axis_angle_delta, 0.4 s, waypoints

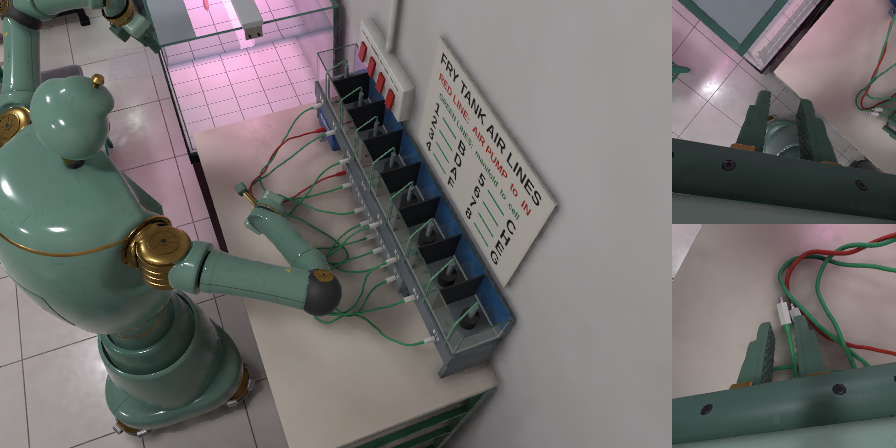R 399 -138 59, 34 56 -75, 89 5 44, 20. L 434 237 382, 35 0 -94, 1 -100 0, 26. Base. Camera -122 -835 1351, 41 33 -85, 65 -76 2

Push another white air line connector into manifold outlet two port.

right position: 0.1 0.0 -0.2; rotation: 0.53 -0.18 0.83 0.5
left position: 0.0 0.0 0.0
base: 0.0 0.0 0.0
